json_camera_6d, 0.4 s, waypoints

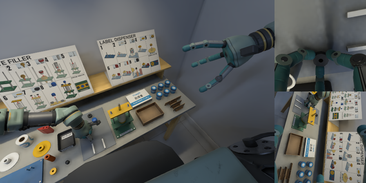R 203 -85 388, -79 32 52, -16 -93 32, 142, tips 0 -82 147, 71 41 147, -71 41 147. L -298 270 673, 0 68 74, 75 49 -45, 25, tips 0 21 145, 17 -9 144, -18 -11 144. Base. Camera 1499, 0 -68 -73
{"right": {"position": [0.203, -0.085, 0.388], "rotation": [-0.586, -0.169, -0.793, -0.163, -0.934, 0.319], "gripper": 0.142, "thumb": [0.000, -0.082, 0.147], "index": [0.071, 0.041, 0.147], "middle": [-0.071, 0.041, 0.147]}, "left": {"position": [-0.298, 0.270, 0.673], "rotation": [0.666, -0.550, 0.504, 0.746, 0.488, -0.453], "gripper": 0.025, "thumb": [0.000, 0.021, 0.145], "index": [0.017, -0.009, 0.144], "middle": [-0.018, -0.011, 0.144]}, "base": [0.000, 0.000, 0.000]}

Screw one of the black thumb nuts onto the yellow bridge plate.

{"right": {"position": [0.203, -0.085, 0.388], "rotation": [-0.586, -0.168, -0.792, -0.163, -0.934, 0.318], "gripper": 0.142, "thumb": [0.000, -0.082, 0.147], "index": [0.071, 0.041, 0.147], "middle": [-0.071, 0.041, 0.147]}, "left": {"position": [-0.298, 0.254, 0.657], "rotation": [0.666, -0.550, 0.505, 0.746, 0.489, -0.452], "gripper": 0.010, "thumb": [0.000, 0.014, 0.143], "index": [0.010, -0.005, 0.141], "middle": [-0.011, -0.005, 0.141]}, "base": [0.000, 0.000, 0.000]}
